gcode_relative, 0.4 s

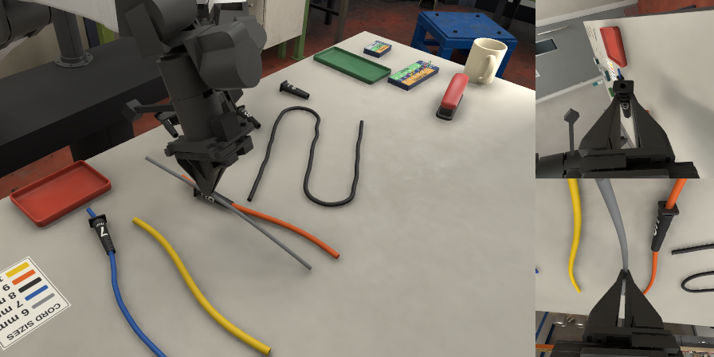R 578 -186 78, 39 2 -92, -4 100 0, 4. L 386 -86 67, 3 -92 -39, 13 39 -91, 14. Camera 914 -521 497, -43 63 -64, 79 61 6

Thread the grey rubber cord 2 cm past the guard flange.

T1 G91 G1 X-4.8 Y-0.3 Z15.2 A0.0 B0.3 C0.0 S0.0
T2 G91 G1 X-9.0 Y-4.7 Z-2.7 A-7.0 B1.9 C-1.6 S4.4
